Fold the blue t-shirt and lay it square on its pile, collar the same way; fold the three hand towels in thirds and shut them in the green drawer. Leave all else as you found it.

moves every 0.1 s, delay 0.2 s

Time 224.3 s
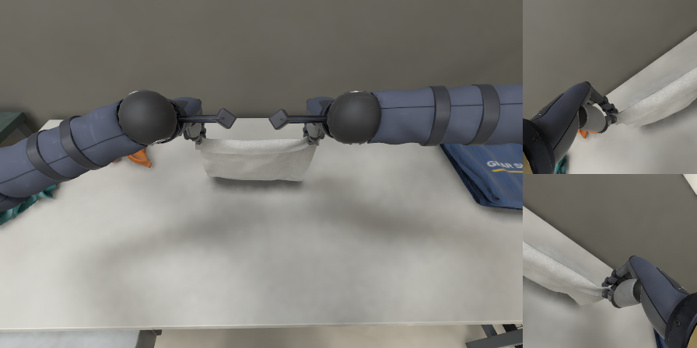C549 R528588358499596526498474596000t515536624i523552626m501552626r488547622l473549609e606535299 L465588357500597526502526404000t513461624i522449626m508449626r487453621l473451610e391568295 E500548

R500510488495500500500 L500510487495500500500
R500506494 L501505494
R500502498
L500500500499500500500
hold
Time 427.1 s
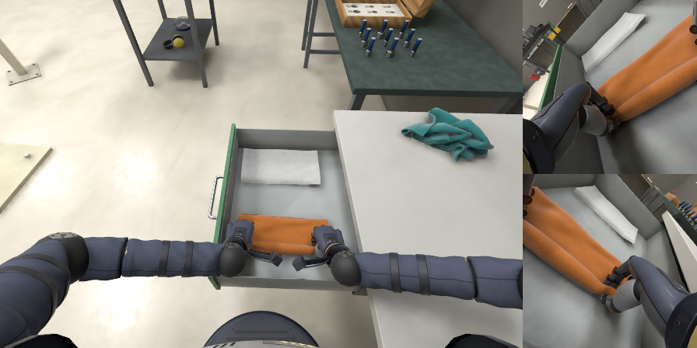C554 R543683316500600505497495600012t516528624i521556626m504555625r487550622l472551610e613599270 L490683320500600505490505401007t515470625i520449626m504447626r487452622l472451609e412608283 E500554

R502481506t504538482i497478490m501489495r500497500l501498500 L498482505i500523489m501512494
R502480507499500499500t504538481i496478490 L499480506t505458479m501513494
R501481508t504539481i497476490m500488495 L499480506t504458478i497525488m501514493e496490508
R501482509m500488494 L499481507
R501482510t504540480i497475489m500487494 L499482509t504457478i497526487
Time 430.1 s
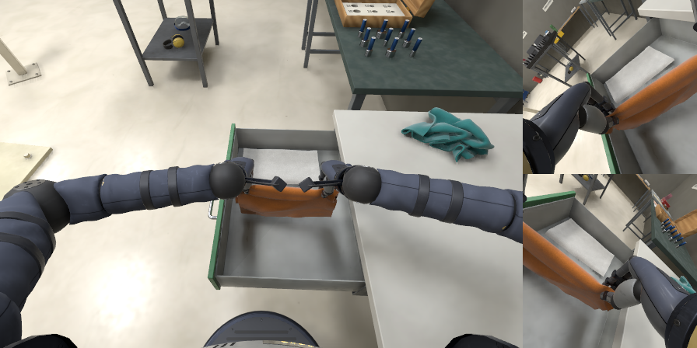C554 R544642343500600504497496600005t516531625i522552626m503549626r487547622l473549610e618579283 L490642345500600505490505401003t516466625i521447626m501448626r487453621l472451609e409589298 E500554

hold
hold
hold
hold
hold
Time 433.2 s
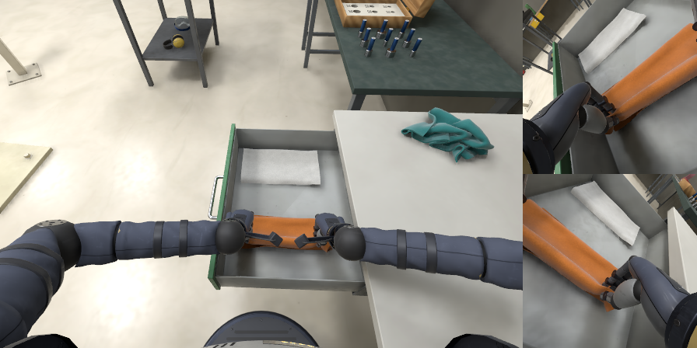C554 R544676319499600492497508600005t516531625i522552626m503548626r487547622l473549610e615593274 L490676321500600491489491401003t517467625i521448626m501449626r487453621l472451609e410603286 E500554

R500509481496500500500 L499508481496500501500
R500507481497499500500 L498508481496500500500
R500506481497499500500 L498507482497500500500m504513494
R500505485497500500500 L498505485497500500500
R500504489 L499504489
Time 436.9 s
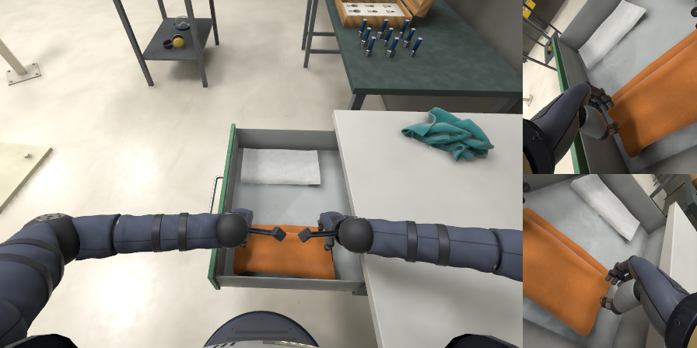C554 R547669316503599483498517599031t515524624i521570626m504570625r487570622l473572609e618589275 L489670318495599484491483402031t515476624i521430625m504430625r487430621l472427609e410601289 E500554

R500500505501501500500t500503500i500495500m500496500r500496500l500496500 L500500505501500500500t500497500i500503500m500503500r500504500l500504500
R501500510t500511500i500487500m500488500r500488500l500488500 L501500510t500489500i500511500m500511500r500512500l500512500
R500501515502500499500t500511500i500487500m500488500r500488500l500488500 L502501515502500499500i500511500m500511500l500512500e503496506
R500502517t500510500i500493499m500495500r500494500l500495500 L501502517t500490500i500510500m500510500r500505500l500505500
R500502517502500500500t500503500i500497499m500496500r500496500l500496500 L500502517502500500500t501492498i500504499m500502499r500504500l500504500
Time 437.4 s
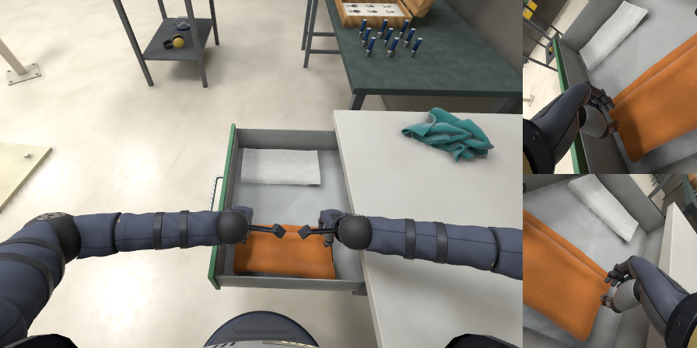C554 R547669319503599485499515599018t515530624i521562626m504562625r487563622l472565609e618589275 L489670321496599485491484402019t515470624i521436625m504436625r487437622l472435609e410601289 E500554

R501503515502500500500t500503500i500499500l500498500 L501502515502500500500t500499500i500502500m500502500
R500504513502500500500t501503498i500496499m500498499 L501503513502500500500t501495498i500504499m500502499
R500506511502500500500t500502500i500499500m500499500 L501505511502500500500t502485494i500510497m500505499
R500510510t500504499i500498499m500498499 L500510510t500500501i500501500m500499500
R501514508501500500500t501509497i500496498m501497499 L500514508501500499500t501493498i500503499m500501500
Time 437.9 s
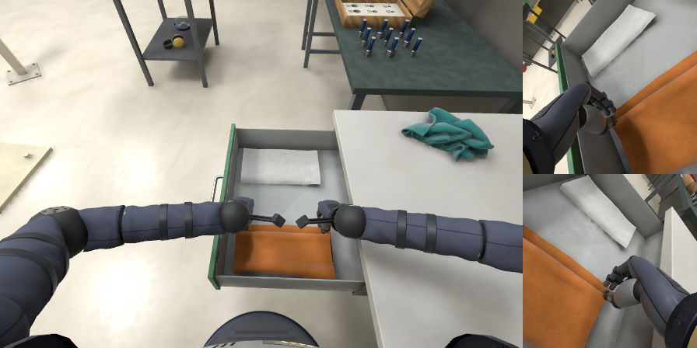C554 R547671328503599488499512599003t515538623i521555625m504556625r487557622l472559609e615590278 L489671330496599488491488401002t515461623i521445625m504443624r487443622l472441609e412600292 E500554

R501513505t500499501i500501501m500500501 L500513505t499506503i500497501m500499501
R500509503501500500500m500502501e496502502 L500509503501500500500t500499499i500502499m500501500
R500505501m500502501e498500502 L500504501t499505502i500498501m500500501
Ri500501500
hold
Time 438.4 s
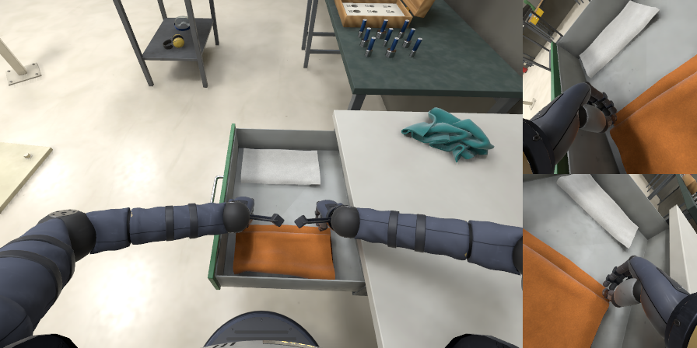C554 R547678331503599490499510599003t515538624i521556626m504556625r487557622l472559609e612592279 L489677333496599490491489401000t515459623i521446624m504444625r487443622l472441609e415602291 E500554

R500499500 L500500500
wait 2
R500503500 L500503500
R500506500501500500500 L500507500501500500500
R500509500 L500510500
R500511500501500500500 L500511500501501500500
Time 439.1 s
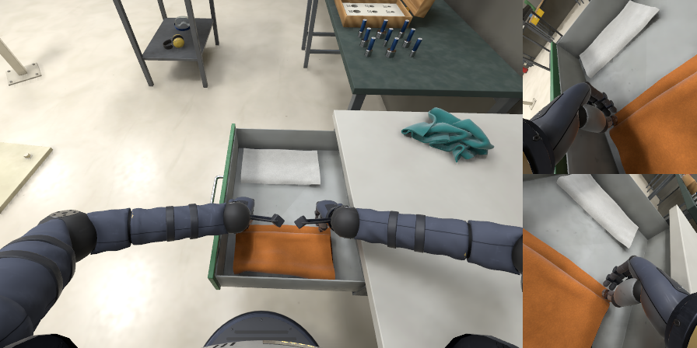C554 R547678331503599490499510599005t515537625i521556625m504557626r487557622l472559609e612592279 L489678333496599490491490401003t514462624i521444625m504444625r487443622l472441609e415602291 E500554

R499509500 L500509500
R500506501 L500506500501500500500
L500503500
L500501500e500498502
hold
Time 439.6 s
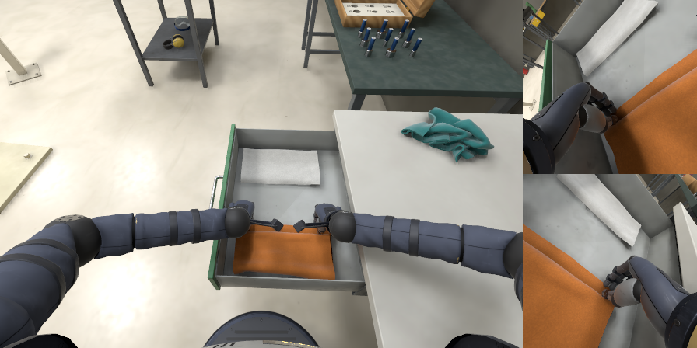C554 R547683331503600491499509600004t515537625i521556625m504557626r487557622l472559609e610595279 L489683333496600492491491401003t514462624i521444625m504444625r487443622l472441609e416604289 E500554

hold
hold
R500502499 L500501500
R500503499
R500503500 L500501500
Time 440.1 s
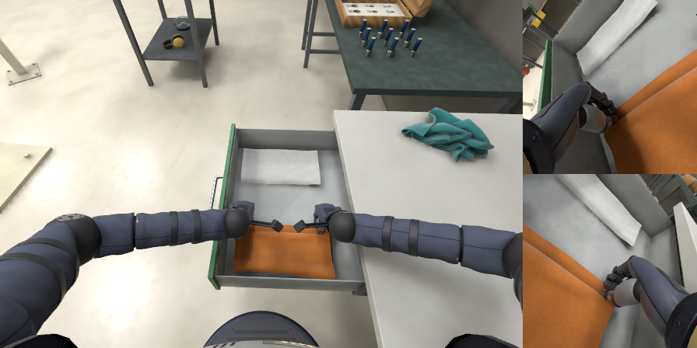C554 R547683331503600491499509600004t515537625i521556625m504557626r487557622l472559609e610595279 L489683333496600492491492401003t514462624i521444625m504444625r487443622l472441609e416604290 E500554

R500503500 L500501500
R499504500501500500500
R499504500 L500501499
R500503499 L500502499
R500503499 L500502500
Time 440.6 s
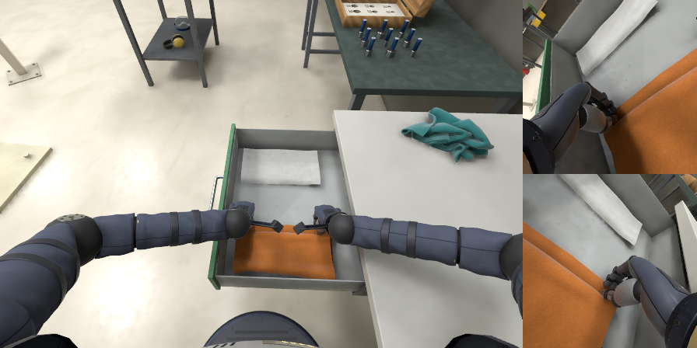C554 R547685331503600492499508600004t515537625i521556625m504556625r487557622l472559609e610596278 L489684333496600492491492401003t514462624i521444625m504444625r487443622l472441609e417604290 E500554

hold
R500504499 L500501500
Ri500502501
L500501500
Rt500501499i500503501m499502501
hold
L500501500
Ri501504501
R501503498t500495500i501509501m500507501r500505500l500504500 Lt500504500i500496500m500496500r500496500l500496500
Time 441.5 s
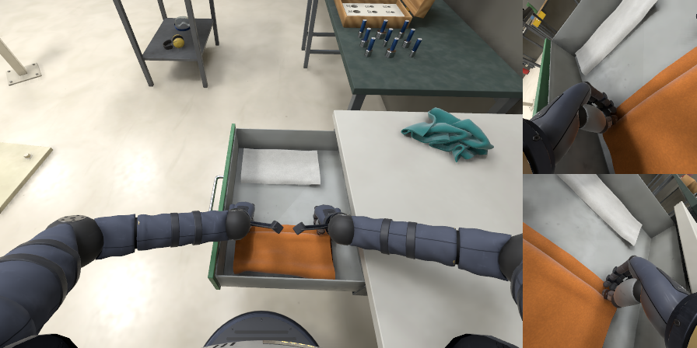C554 R547685332503600493499507600003t515537624i521555625m503556625r487557622l472559609e610596278 L489685333496600492491492401003t515462624i521444625m504444625r487443622l472441609e417604290 E500554

R500503495t500485500i501519501m501518501r500512500l499512500 L500501497t500512500i499486499m500486499r500488500l500490500
R500503493t500476499i500527499m501526499r500517500l500516501 L500501494t501519500i499477499m500480499r500482500l500483500
R500502492t501477499i500527499m501525499l499514500 L499501493i499476498m500477499
R501503492t500490500i500522499m501518499r500508500l501508500 L499502494t500512500i500481498m500482499l500491500
R501503493 L500502494t500507500
R501503493t500511500i500498501m500500501 L500501493i500495500m500495500
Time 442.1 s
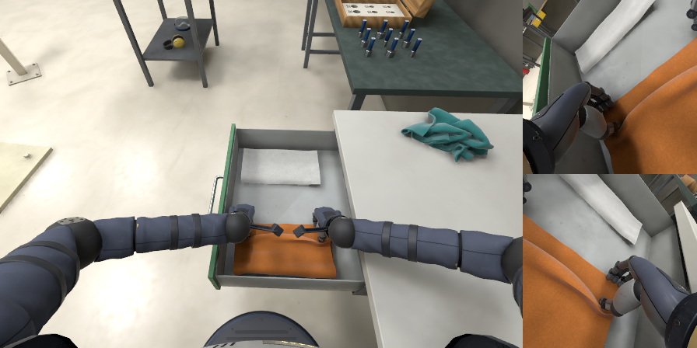C554 R547685329503600493499507600045t515517623i521577624m504578624r487573622l472574610e610597277 L489685331496600492491492401038t515478624i520425624m504425624r487427622l472426609e416605289 E500554

R501503495t501525496i500484501m499491501 Lt500492499i501501502m500498501r500499500l500498500
Rt503537489i500474498m499486499 Lt501481497i500510502m500505501
Rt503532489i500477497m500487499r500499500l500499500 Lt502469493i500517501m500509501
Rt502516494i500486497m500490499r500494500l500494500 Lt503464487i500522498m500512500
Rt499498503i500495500m500494501r500492500l500492500 Lt502478492i500514498r500501500l501501500
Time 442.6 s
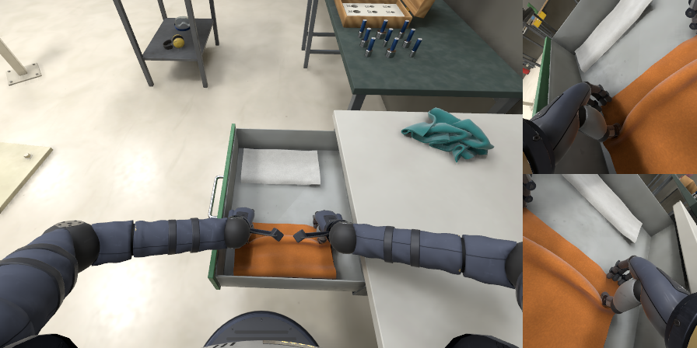C554 R547685327503600493499507600022t516537620i521572624m504577624r487576622l473578609e611597276 L489685329496600492491492401044t515476624i521417624m504416624r487424622l472421609e415606288 E500554

Rt499492505i500498501m500497502r500492500l500492500 Lt500496499i500507499m500505500r500505500l501505500
Rt498490505i500499501r500494500l500494500 Lt498509506i500500501r500507500l500507500
Rt499491504r500495500l500495500 Lt498512507i500498501l500507500
Rt499493503i500501501r500496500l500496500 Lt499511506i500497501m500500501r500504500
Rt500495502i500502501 Lt499509504i500496501r500503500l500503500
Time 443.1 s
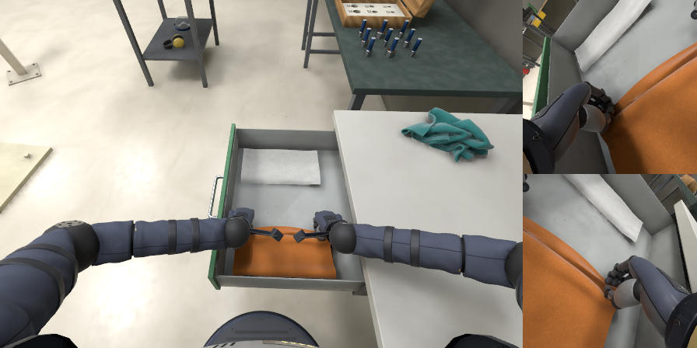C554 R547685327503600492499508600007t516543620i521563624m504567624r487566622l472568609e611597276 L489685329496600492491492401001t517449617i521436624m504429624r487428622l473426609e415606288 E500554

Rt500496502l500498500 Lt499507503l500502500
Rm500500501r500499500 Lt499505502r500502500l500502500
Rt500498501r500499500l500499500 Lt500505502i500497501
Rr500498500l500499500 Lt500504501m500499501
Rl500499500 Ll500501500
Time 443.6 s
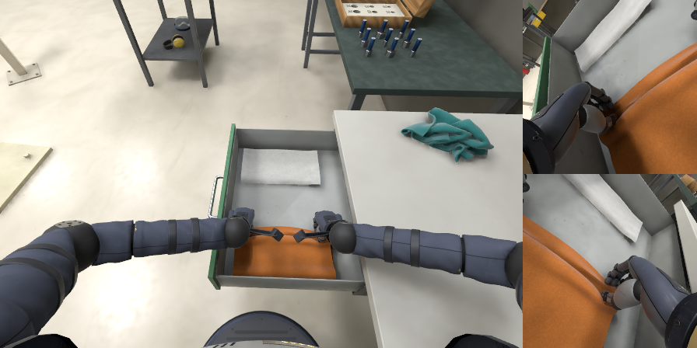C554 R547685327503600492499508600015t516534624i521563624m504566625r487562622l472564609e611597276 L489685329496600492491492401013t515460623i520434624m504430624r487433622l472431610e415606288 E500554

Lr500501500
Rt500499500 Lt500502500
Rm500500501 Lt500501500
R501503499501500500500t500504499i500499500m500499500 L499502500502500500500t500496499i501500500m500501500
R501503499504500500500t500508498i500497500m500498500 L499502500505500500500t501492498i500502500m500502500
R501504498506501499500 L500502499506500500500
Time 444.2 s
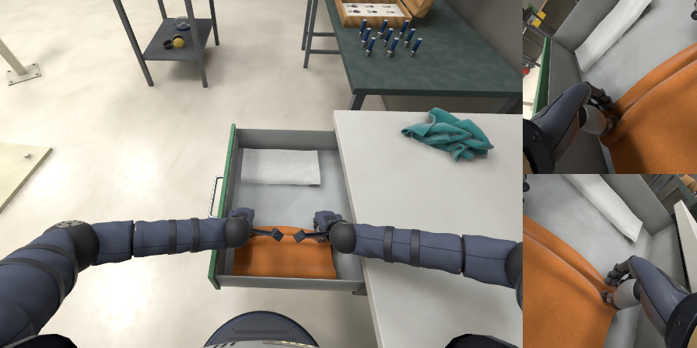C554 R547685327503600493499507600016t516533624i521563624m504566625r487561622l472563609e611597276 L489685329496600493491492401018t515464624i520433625m504429625r487435622l472432610e415606288 E500554

R500503498506501499500t500506498i500498500m500498500r500499500l500499500 L500501499506500499500
R500503499504500500500i500498500l500498500 L500502500505500499500t500497499i500502500m500501500l500501500
Rm500498500r500498500 Lt500497499r500501500
R501503500 Lm500501500
R501504500t501503500 L500502501l500501500
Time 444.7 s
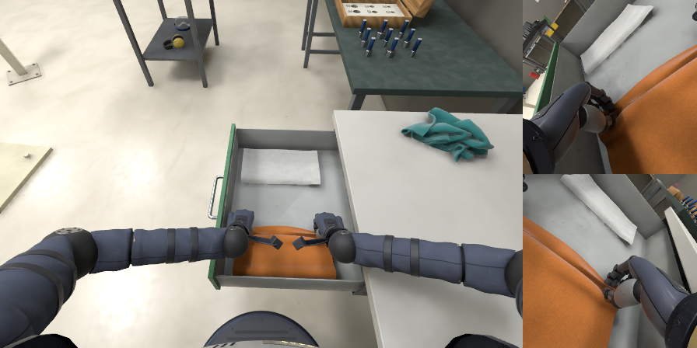C554 R547685327504600502499498600005t515541622i521559624m504563624r487560622l472561609e611599273 L489685329497600503491502400009t516457622i521435625m504431625r487435622l472433610e415608285 E500554

Ri500499500l500499500 Lm500501500
hold
Rt500504499i500498500m500499500r500499500l500499500
R501503500m500498500l500499500 Lt500498500m500501500r500501500
hold
Ri500497499r500499500l500499500 L499502501i500502500l500501500
Lt500497499i500502499m500501500
R501504500t501505498r500499500 Lr500501500
Lm500501500l500501500
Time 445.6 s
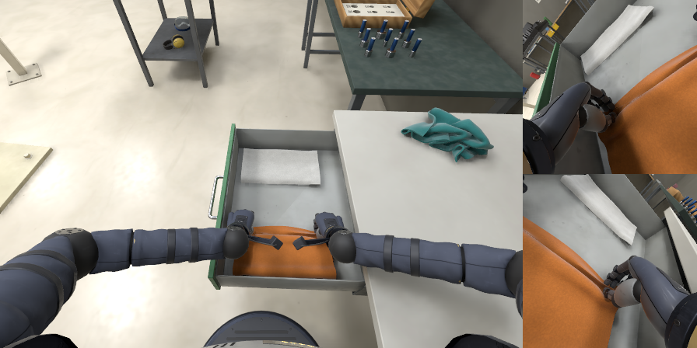C554 R547685327504600502499498600004t515541623i521558624m504561625r487557622l472559609e611599273 L489685329497600503491503400006t516456622i521436624m504433625r487437621l472434610e415608285 E500554

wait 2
Rt501511496i500494498m500497499 Lt501491497i500506499m500502500
Rt503523489i499488495m500493497 Lt503480490i500512496m500506498
R501503499t504531483i499483493m500491496 L500501501t504472484i499517494m500508497
Li499517494m500507497r500501500l500501500
hold
Rt505530483i499482493r500499500l500499500 Lt504485491m500504499
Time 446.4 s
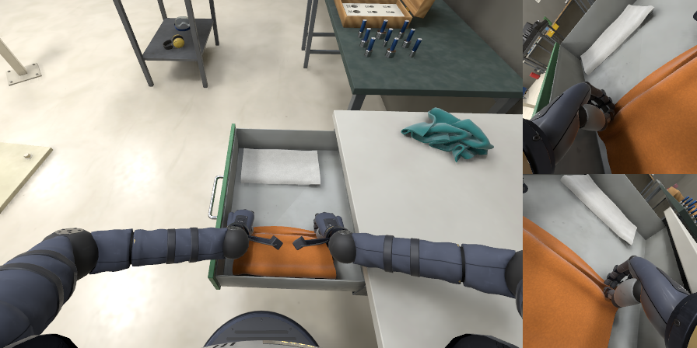C554 R547685327504600502499498600002t515543622i521559624m504560624r487557622l472559609e611599273 L489685329497600503491502400000t515446618i521437624m504438623r487437621l472435610e415608285 E500554

Ri499481492m501491497 Lr500501500l500501500
Lt505485490i499515494
Rt505530483 Lt505484490i499516494m501505499r500501500l500502500
Rt505531483r500499500l501499500 Lr500501500
hold
Rm500491496 Lr500501500
Ri501480492 Lt505483489m500505498
hold
R501503500t505531482
Rr500499500l500499500
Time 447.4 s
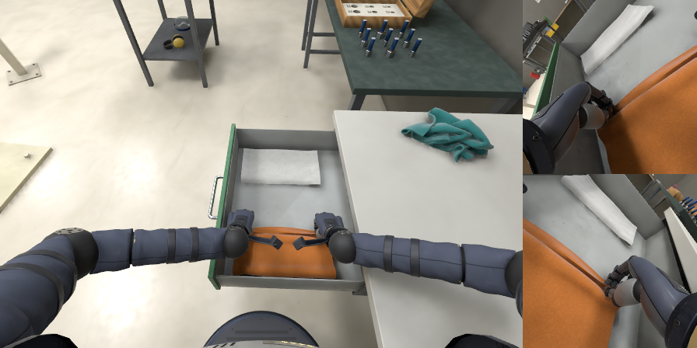C554 R547685327504600502499498600001t515543622i520559625m504559624r487555622l473557609e611599273 L489685329497600503491502400000t515442617i521439624m504440623r487440621l472438610e415608285 E500554

hold
R500502499 L500500500
R500500500 L500497501499500501500
R500496501 L500494502
R500492502499500500500 L500491503499500500500
R500490504498499500500m500491496 L500490503498500500500
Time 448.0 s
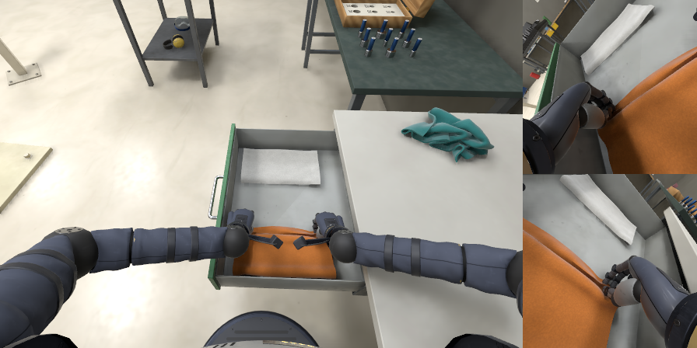C554 R547685327504600502499498600001t518543622i525559625m504559624r487554622l473556609e611599273 L489684329496600502491502400000t514442617i521439624m504440623r487440621l472438610e415607285 E500554

R500500500500500500500 L500500500500500500500t501516507i500499501m500499502r500502500l500504500
Rt502532482 Lt500514508i500501501m500501502r500505500l500506500
Rm501491496 Li500502501m500502502l501506500
Lt501507503i500504500m500504500r500505500l501506500
Ri495479491r500499500 Lt501501500i500505500m500505500r500505500l500505500
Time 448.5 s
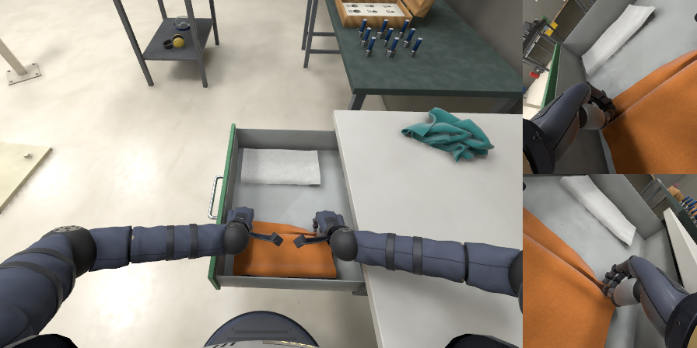C554 R547683327504600501499499600001t518543623i525559625m503558624r487554622l473556609e612598273 L489683330496600501491501400000t514453623i521439625m504440625r487443622l472443610e414607286 E500554

Lt500498500m500503500r500503500l500505500
L500499500t500513500i500494500m500493500r500489500l500486500
L500498500t500518500i500487500m500487500r500481501l500481500
L500497502t500519500m500487500r500484500l500485500
L500496503l501493499
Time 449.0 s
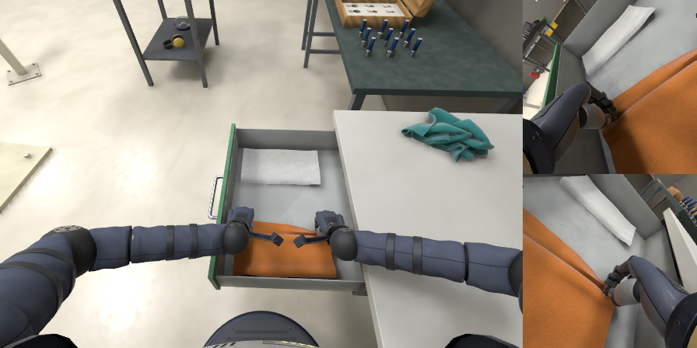C554 R547683327504600501499499600000t516544622i519560625m504558624r487553622l473556609e612598273 L489683330496600501491501400005t515461625i521440625m504441625r487442622l472442610e414607286 E500554

L500496503l500496499
L500496504501500500500
L500497504
L500498505
L500499505
